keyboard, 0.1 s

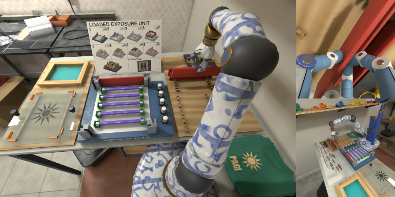R 268 460 544, -3 100 0, -9 0 100, 3, tips 0 -12 144, 4 7 142, -5 6 142. Base. Head -5 53. Camera 579, 0 80 60, 100 0 0

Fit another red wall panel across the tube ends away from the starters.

> a17 r11 s6 q3 z47
